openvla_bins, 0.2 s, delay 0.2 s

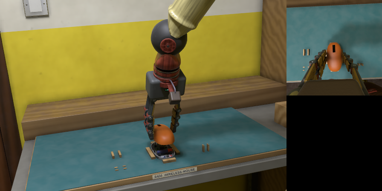R 52 89 884, -2 79 61, 97 -13 21, 55. Camera 429, -7 -96 -28

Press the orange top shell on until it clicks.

128 134 129 128 128 128 95
